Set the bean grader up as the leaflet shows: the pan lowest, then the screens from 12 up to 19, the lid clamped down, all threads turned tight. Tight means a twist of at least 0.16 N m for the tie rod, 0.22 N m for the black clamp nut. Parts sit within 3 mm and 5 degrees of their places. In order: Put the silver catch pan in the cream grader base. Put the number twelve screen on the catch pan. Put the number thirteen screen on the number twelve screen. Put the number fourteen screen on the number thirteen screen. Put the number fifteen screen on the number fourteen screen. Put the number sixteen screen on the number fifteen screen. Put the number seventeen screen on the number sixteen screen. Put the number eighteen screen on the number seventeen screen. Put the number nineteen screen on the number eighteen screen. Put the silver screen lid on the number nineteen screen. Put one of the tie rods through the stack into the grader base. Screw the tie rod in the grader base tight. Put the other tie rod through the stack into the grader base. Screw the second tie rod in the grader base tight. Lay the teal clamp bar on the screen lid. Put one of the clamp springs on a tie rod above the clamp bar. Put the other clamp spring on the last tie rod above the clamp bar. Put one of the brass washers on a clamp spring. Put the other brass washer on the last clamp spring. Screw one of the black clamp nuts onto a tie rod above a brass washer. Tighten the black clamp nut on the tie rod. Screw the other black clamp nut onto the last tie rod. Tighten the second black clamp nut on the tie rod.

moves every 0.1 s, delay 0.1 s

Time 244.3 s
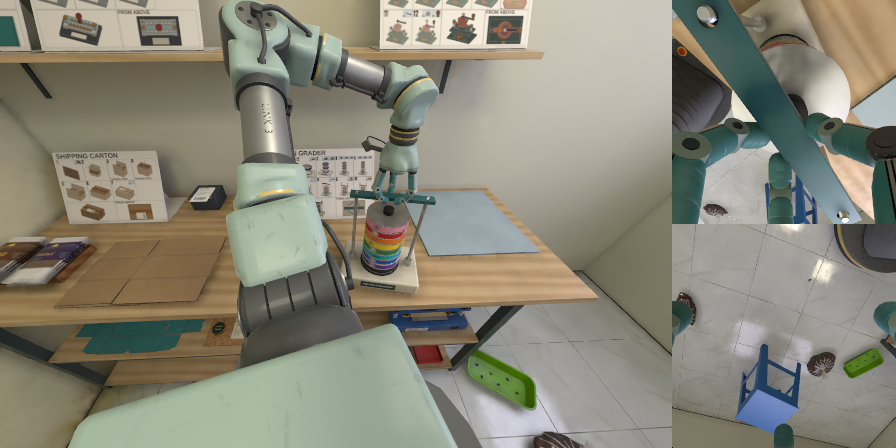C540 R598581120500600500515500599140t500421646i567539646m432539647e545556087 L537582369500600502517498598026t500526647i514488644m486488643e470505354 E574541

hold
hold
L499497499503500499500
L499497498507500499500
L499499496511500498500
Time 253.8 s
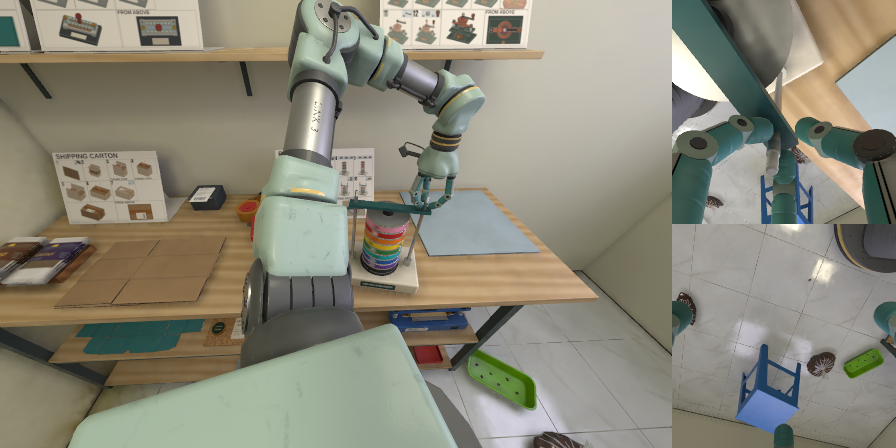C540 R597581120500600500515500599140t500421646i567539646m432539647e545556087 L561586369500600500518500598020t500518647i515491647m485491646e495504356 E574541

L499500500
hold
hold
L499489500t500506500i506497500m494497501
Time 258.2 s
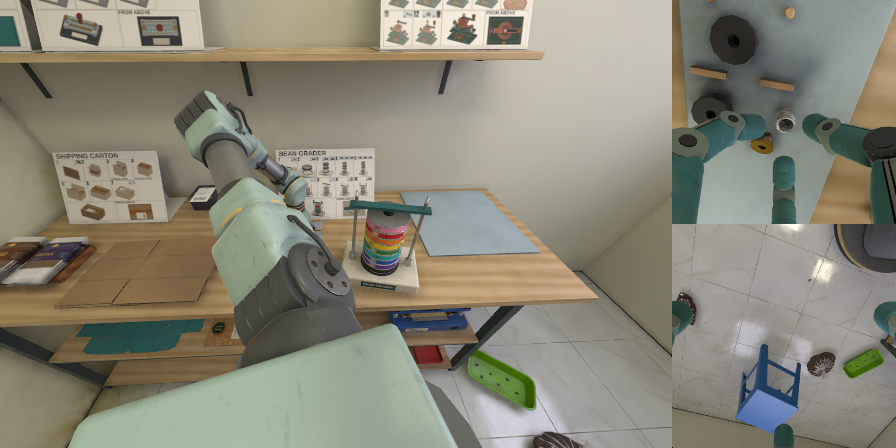C540 R598581120500600500515500599140t500421646i567539646m432539647e545556088 L469648392500600499578500563032t500524647i521488647m479488647e443534356 E574541

L499516500
L499510500
hold
hold
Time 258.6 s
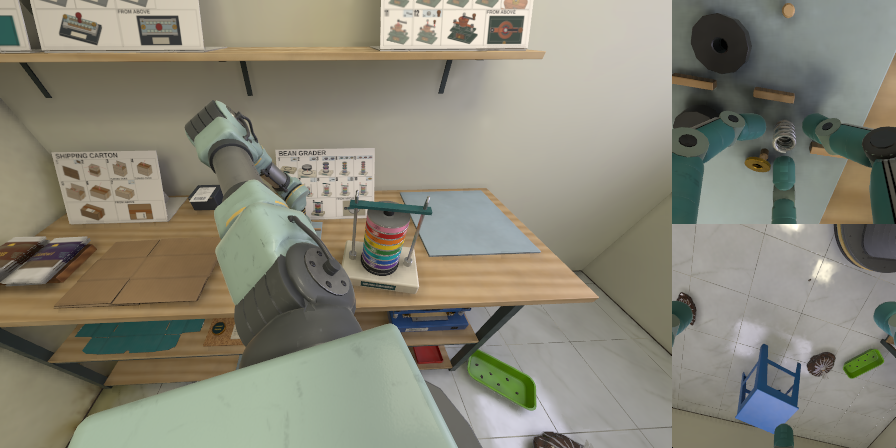C540 R598580120500600500515500599140t500421646i567539646m432539647e545555087 L469652392500600500578500563032t500524647i521488647m479488647e445537357 E574541

hold
Lt500495500i496502500m504502500
L499499499t500494500i495503500m509505500
Lt500494500m504502500
Lt500494500i495503500m505503500
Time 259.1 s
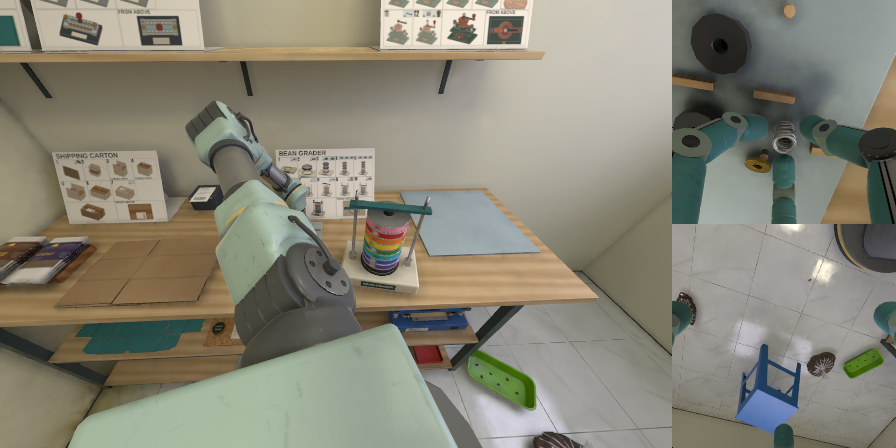C540 R598581120500600500515500599140t500421646i567539646m432539647e545555087 L469653392500600500578500563026t500521647i518489647m482490647e445537358 E574541

Li495503500m503502500
Lt500496498i496502498m505503498
L499497499t500493497i492505496m509505496
L499490499t500492496i490506494m511506494
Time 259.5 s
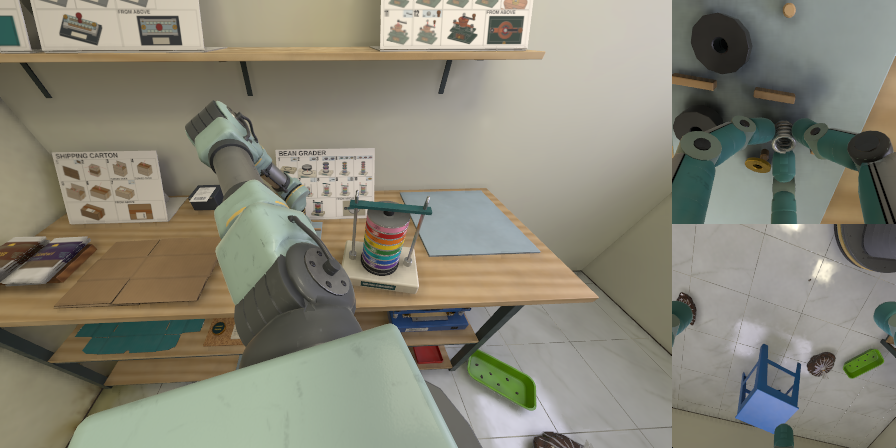C540 R598581120500600500515500599140t500421646i567539646m432539647e545555087 L469653392500600500578500563015t500515647i514492647m486492647e445537358 E574541

L500481500t500492496m511506494
L503473500501501500500t500492496m510507494
L507469500500502500500
L514463500500504500500
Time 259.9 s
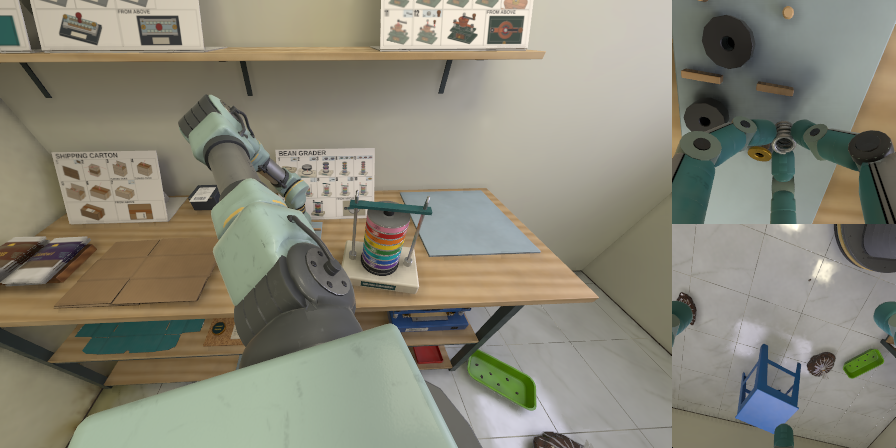C540 R598580120500600500515500599140t500421646i567539646m432539647e545555087 L470646392500600500578500562013t500515646i513492646m488492646e443532355 E574541

L520457500500505500500
L525452500500506500500e498479491
L527451499500507500500
L528451499500508500500
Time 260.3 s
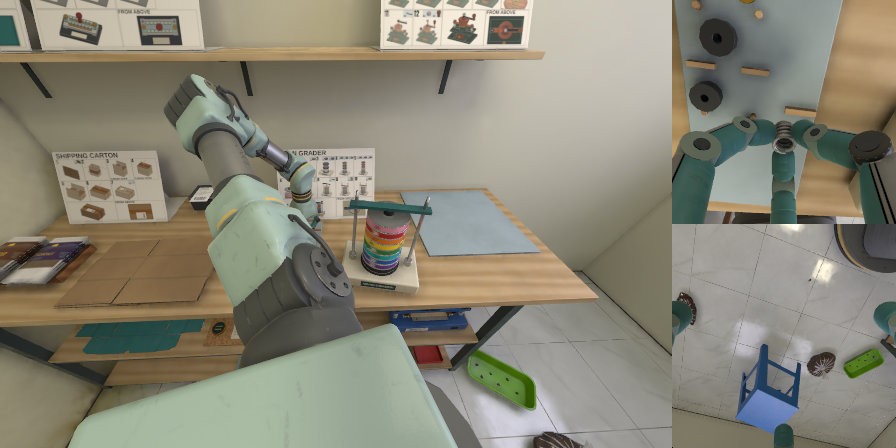C540 R598581120500600500515500599140t500421646i567539646m432539647e546555087 L476633392500600500581500558013t500515646i513492646m488492646e443526353 E574541

L528451500500509500500
L529451499499510500500
L530452499499510500500
L530453499500510499500
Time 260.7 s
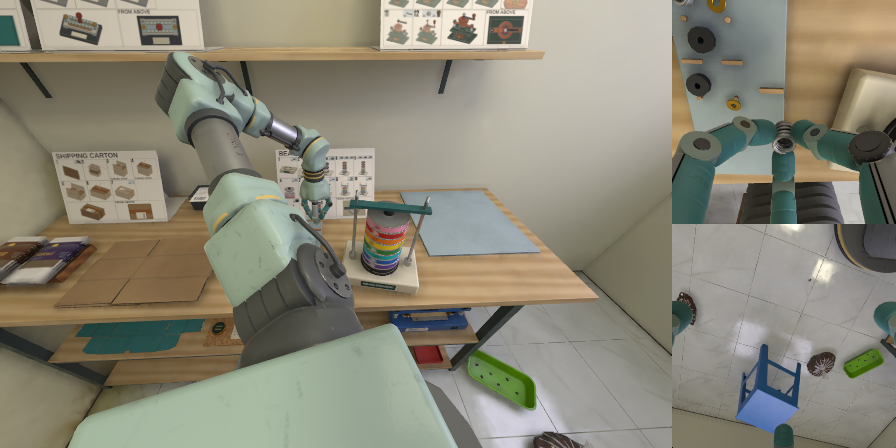C540 R598580120500600500515500599140t500421646i567539646m432539647e545555087 L487615392499600500587500549013t500515646i513492646m488492646e444518351 E574541

L530454499500509499500
L529455498500509499500
L529457498500510500500e513488501
L530458497500510500500
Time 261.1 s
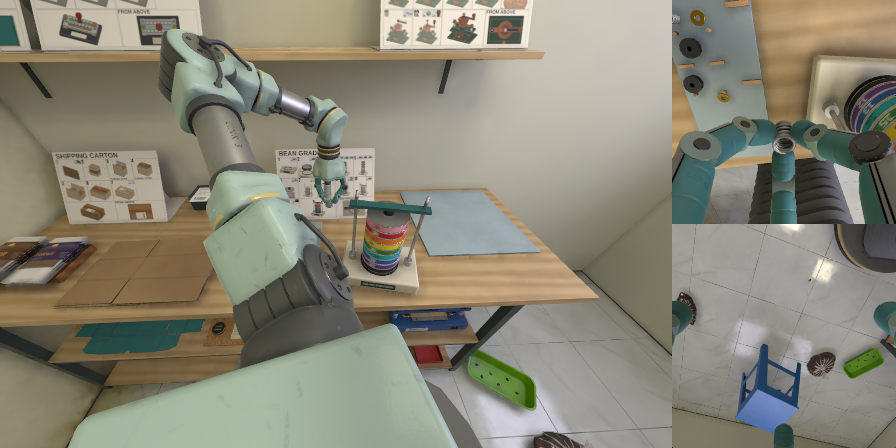C540 R598580120500600500515500599140t500421646i567539646m432539647e545555087 L498598391500600500592500538013t500515646i513492646m488492646e448512350 E574541

L531459497500510500500
L531461495499509500500i491506495m509508495
L531462494499509500500
L532463493500509499500
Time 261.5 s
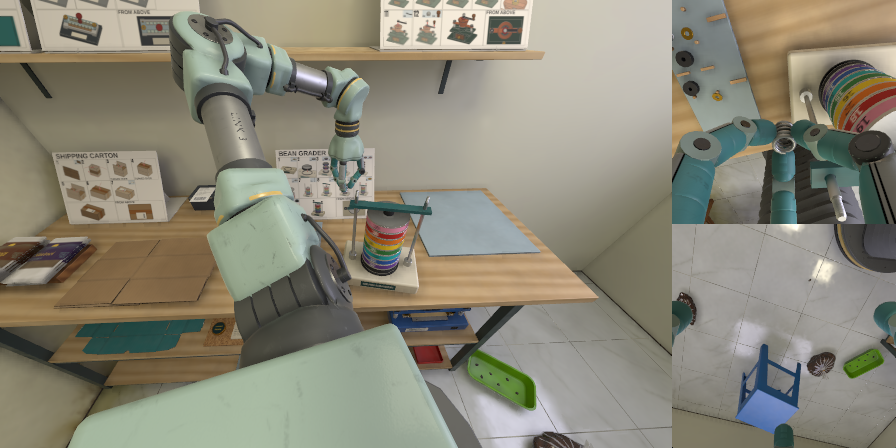C540 R598581120500600500515500599140t500421646i567539646m432539647e545556087 L509584390499600500597500526013t500515646i513492646m488493646e454507350 E574541

L534464492500509499500
L536467489500509499500
L539469487500509500500
L542472484500510500500
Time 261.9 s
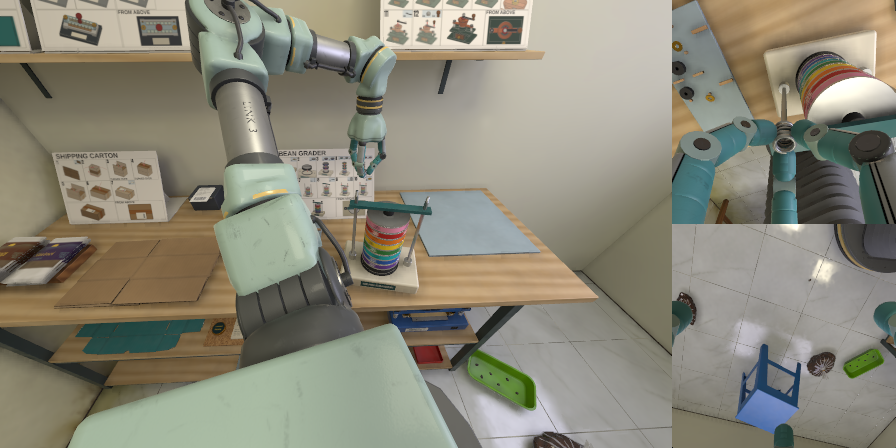C540 R598581120500600500515500599140t500421646i567539646m432539647e545556087 L524570387500600500599500513013t500515646i513493646m487493646e466501350 E574541

L545475480500510500500
L549481476500510499500
L551486472500509499500
L551493470500509499500i492506495
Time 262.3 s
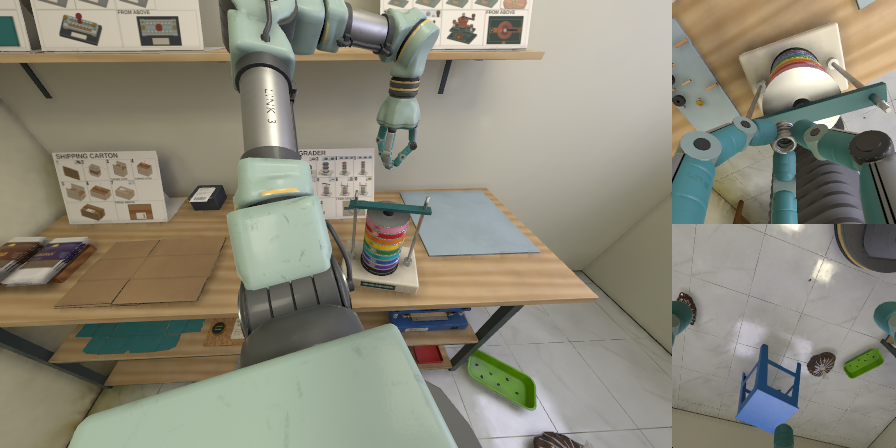C540 R598581120500600500515500599140t500421646i567539646m432539647e545556087 L541561379499600500600501501013t500515646i513493646m487493646e479495349 E574541

L549501470500508499500
L539511475499506499500
L528518481499505499500
L514520490
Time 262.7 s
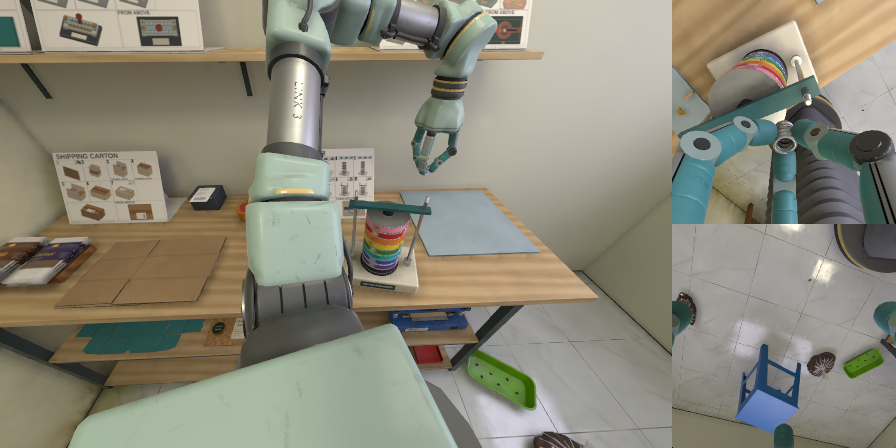C540 R598581120500600500515500599140t500421646i567539646m432539647e545556088 L556562370499600500600501492013t500515646i513493645m487493646e490494349 E574541

L505517496
L499510500i493506496
L498504500
hold
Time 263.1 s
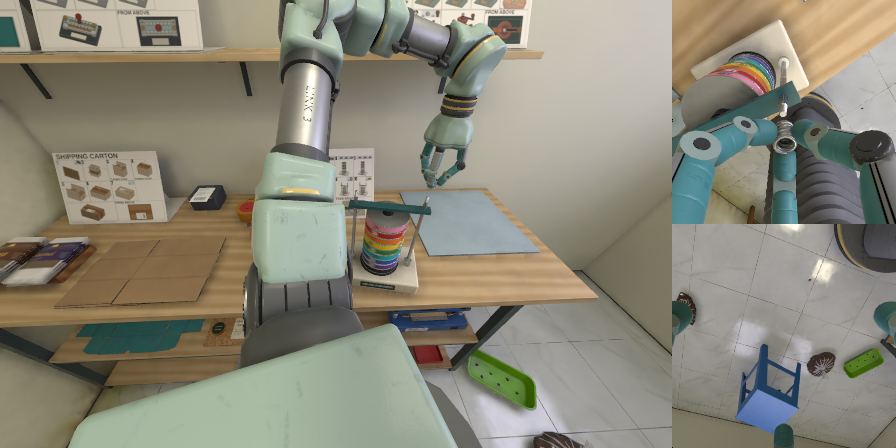C540 R597581120500600500515500599140t500421646i567539646m432539647e545556087 L560569367500600500599500489013t500515646i513493645m487493646e493496350 E574541

hold
hold
L499504500
L498509501
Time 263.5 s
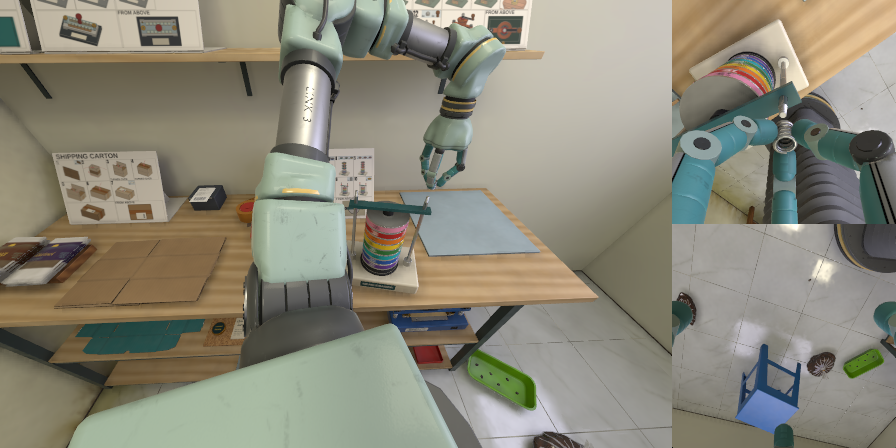C540 R597581120500600500515500599140t500421646i567539646m432539647e545556087 L560569367500600500599500489013t500515646i513493646m488493646e493496350 E574541

L498513501
L498514501
L498513500
L498511500
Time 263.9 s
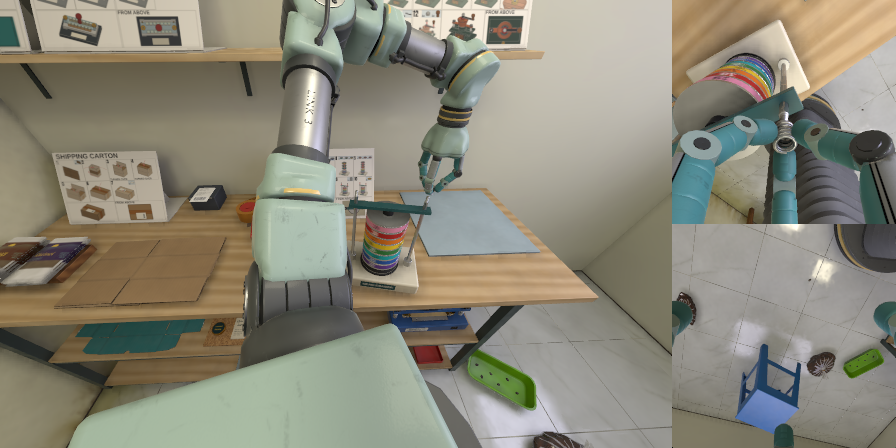C540 R597581120500600500515500599140t500421646i567539646m432539647e545556087 L560574367500600500599500489013t500515646i513493646m488493646e493498352 E574541

hold
L499502500
hold
hold
hold
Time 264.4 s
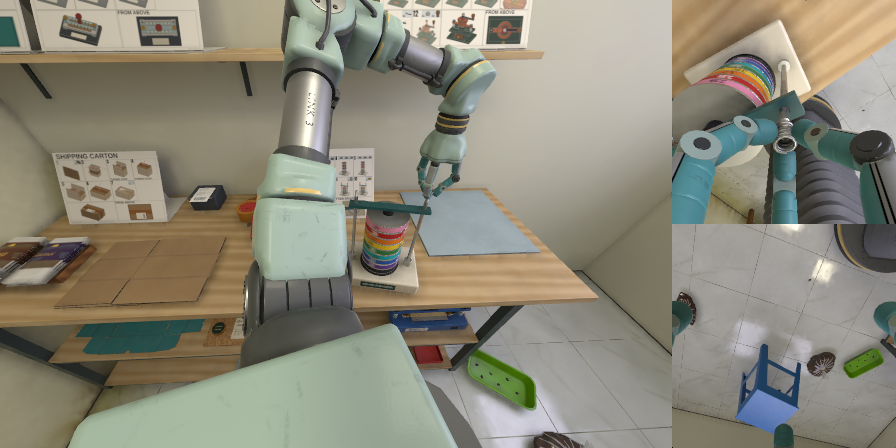C540 R597581120500600500515500599140t500421646i567539646m432539647e545556087 L560576367500600500599500489013t500515646i513493646m488493646e493499353 E574541

L498502500
L498506500
L498512500t500491496i493506497m509508494
L499515500
L499516500
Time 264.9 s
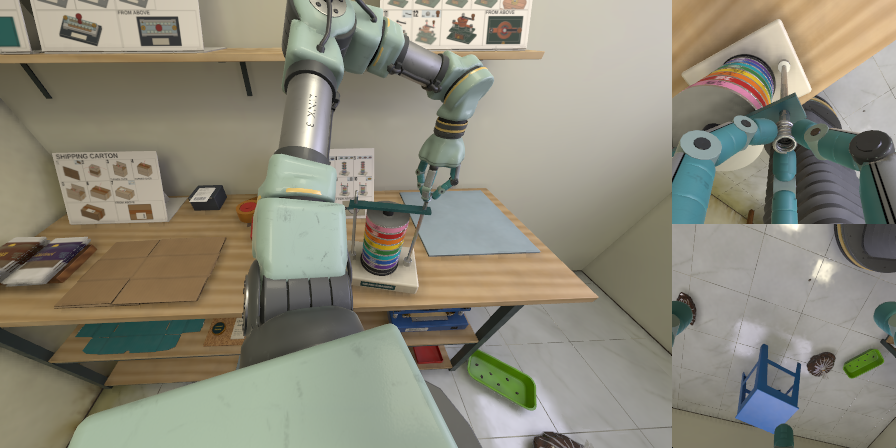C540 R597581120500600500515500599140t500421646i567539646m432539647e545556087 L560579367500600500599500489014t500515646i513493646m488493646e493500353 E574541

L499514500
L499510500
L499506500
hold
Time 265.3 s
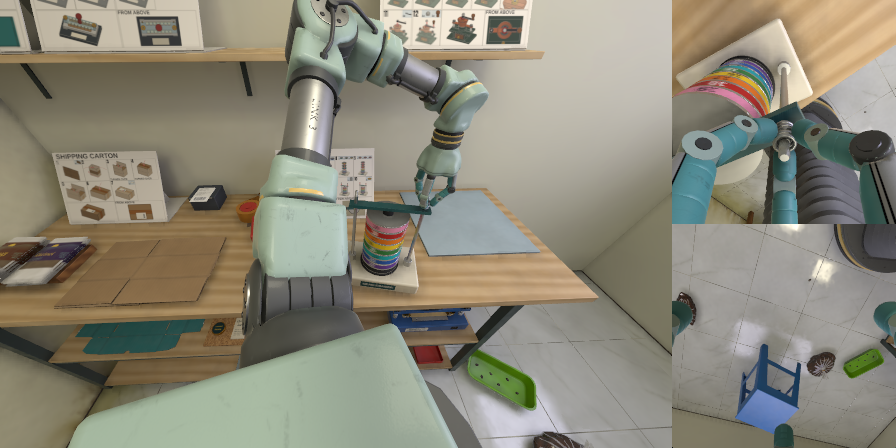C540 R598581120500600500515500599140t500421646i567539646m432539647e545556087 L560584367500600500599500490014t500515646i514493646m488493646e494502355 E574541

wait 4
L499500501
hold
hold
hold
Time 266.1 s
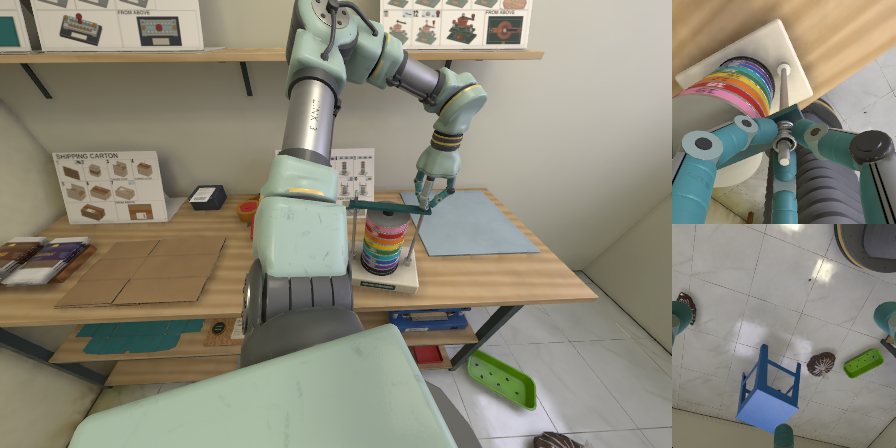C540 R598581120500600500515500599140t500421646i567539646m432539647e545556087 L560585367500600500599500489014t500515646i513493646m487493646e494503355 E574541

L499498501t500493497i494504497m506506496
Lt500498499i498501499m502502499
Lt500501500i501500500m499500500
L499496500t500502500i502499500m499499500
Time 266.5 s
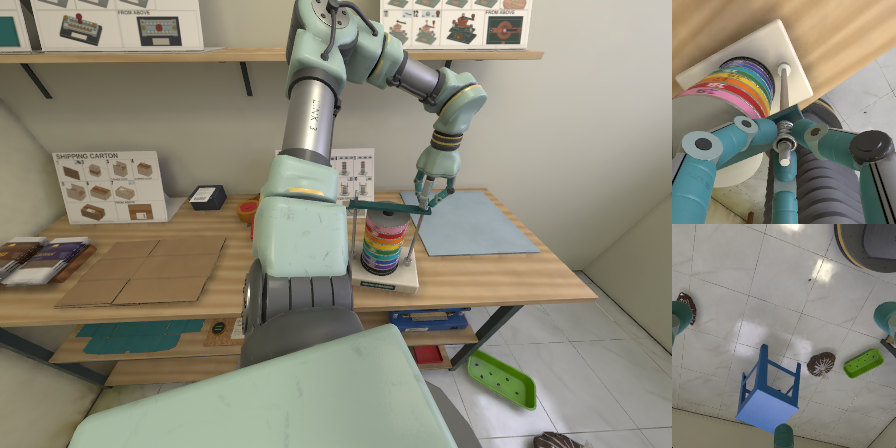C540 R598581120500600500515500599140t500421646i567539646m432539647e545556087 L560585368500600500599500489015t500516647i513493646m486493646e494503355 E574541

L499488500t500503500i503499500m498499500
L498478500t500504500i504498500m497498500
L495467501500501500500t500506500i506497500m494496500
L490462504500502500500t500505500i505497500
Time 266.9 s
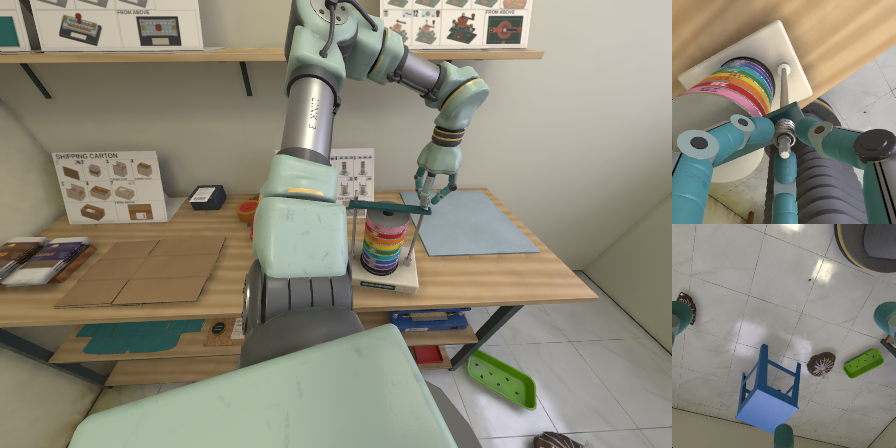C540 R598581120500600500515500599140t500421646i567539646m432539647e545556087 L560581368500600500599500489021t500519647i516491646m484492647e494501354 E574541

L477464511500503500500m497497500
L464472520500504500500
L451484527500505500500
L446496530500506501500i500499500
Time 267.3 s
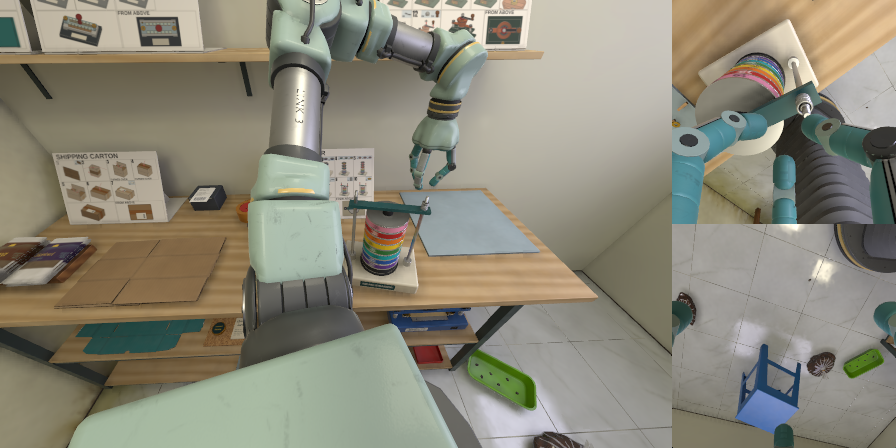C540 R597581120500600500515500599140t500421646i567539646m432539647e544556088 L553569371500600500599500486031t500524647i521489646m480488647e486497352 E574541

L445507530500507501500
L449515528500507501500
L453522525500507501500
L456526522501507501500
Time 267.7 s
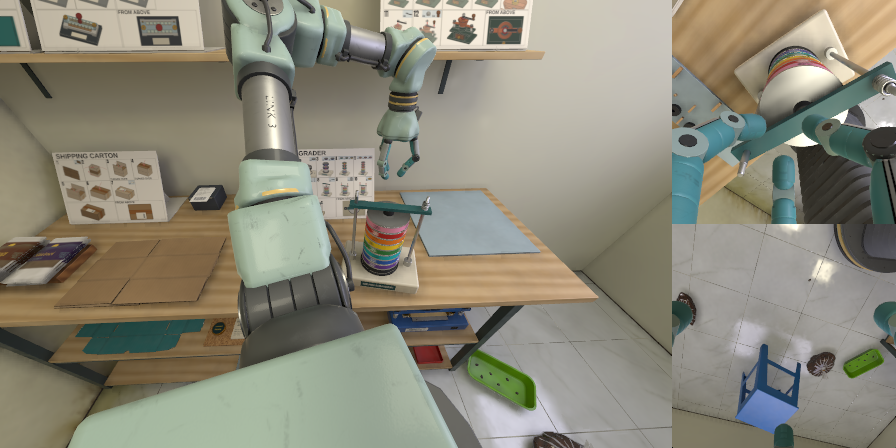C540 R598581120500600500515500599140t500421646i567539646m432539647e545556087 L533571383501600500597499477032t500524647i521488647m480488647e469503352 E574541

L458529520501507501500
L460530519501507500500
L461531518500507500500
L462532517500508500500
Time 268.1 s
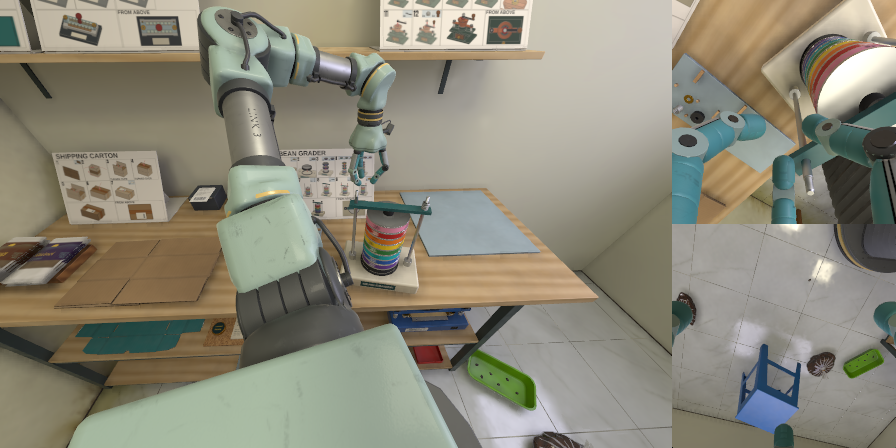C540 R598581120500600500515500599140t500421646i567539646m432539647e545556087 L518582391501600500595500469032t500524647i521488647m480488647e459509353 E574541

L462533517500508501500
L462533517501508501500
L461534517501507501500
L461535517500507500500
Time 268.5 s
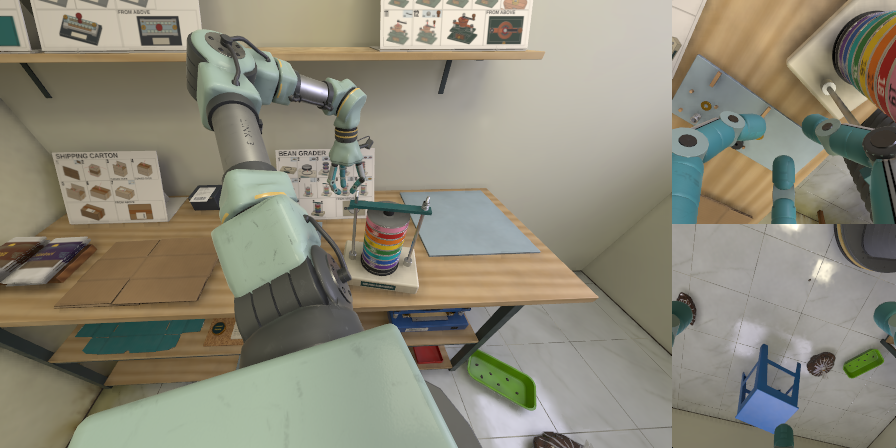C540 R598581120500600500515500599140t500421646i567539646m432539647e545556087 L504594397500600500591500459032t500524647i521488647m480488647e453515354 E574541

L460536517500508500500
L459536517500508500500
L457536518501508500500
L457537518500508500500
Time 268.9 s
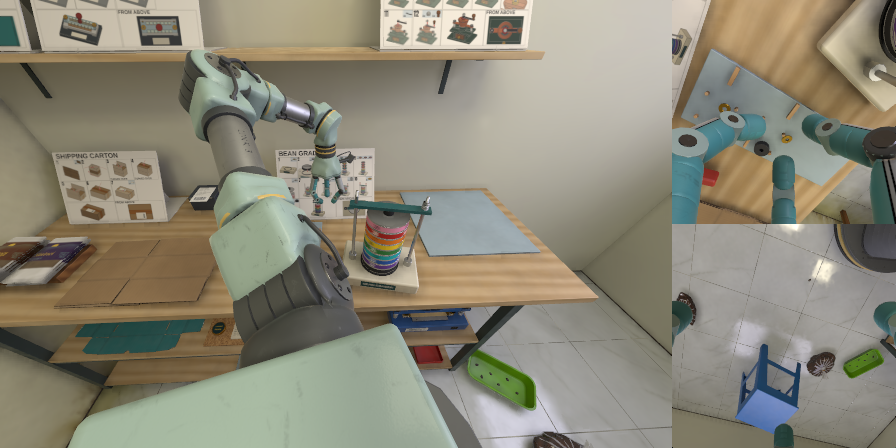C540 R598581120500600500515500599140t500421646i567539646m432539647e545556087 L492606403500600500588500452032t500524647i521488647m480488647e450519354 E574541

L457537518500508500500
L457537517500507501500
L458536516501507501500
L459536516501506500500
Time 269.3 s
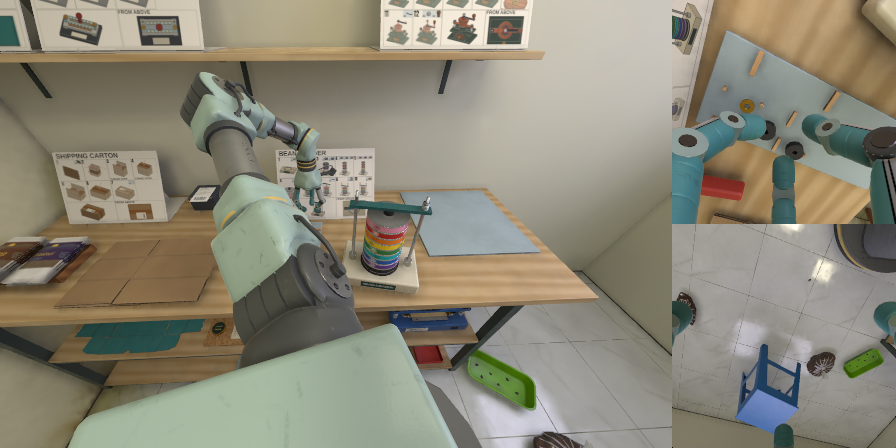C540 R598581120500600500515500599140t500421646i567539646m432539647e545556087 L477620410500600499582499443032t500524647i521488647m480488647e447527356 E574541

L461534515501506500500
L464532515501505500500
L468529513501504501500
L473526511500503501500
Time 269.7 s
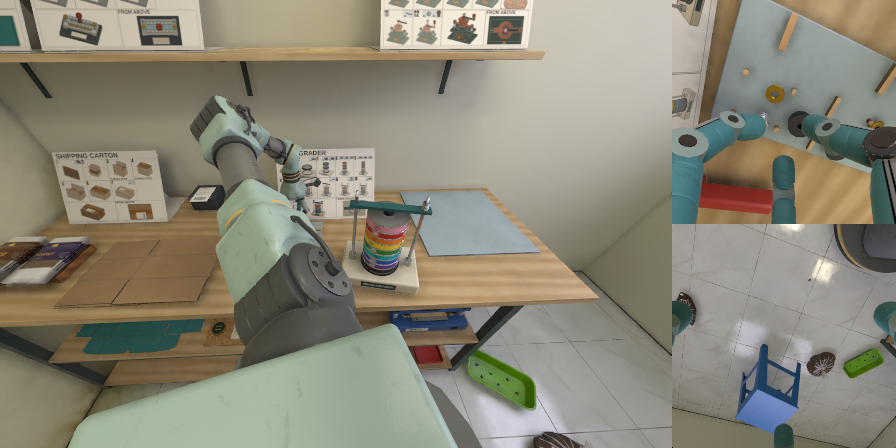C540 R598581120500600500515500599140t500421646i567539646m432539647e545556087 L461635417500600500577500437032t500524647i521488647m480488647e448539359 E574541

L479522508500503500500
L485517505
L492513502
L496509500
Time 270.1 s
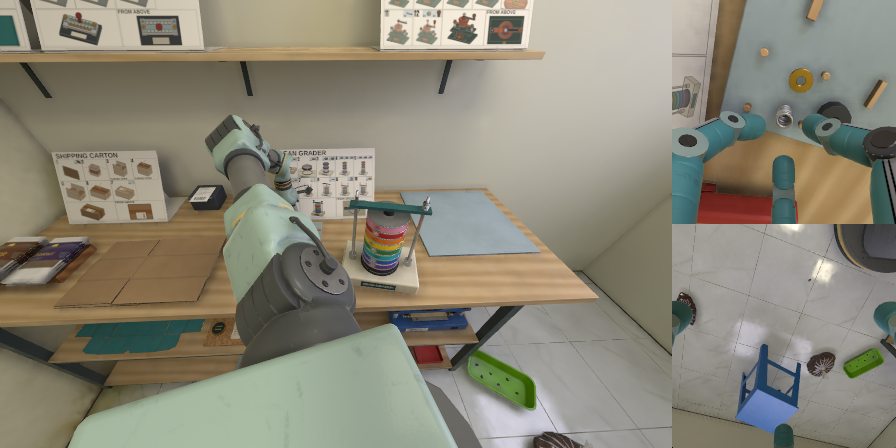C540 R598581120500600500515500599140t500421646i567539646m432539647e545555087 L454643420500600500575499434032t500524647i521488647m480488647e450546361 E574541

L499505499
hold
hold
hold
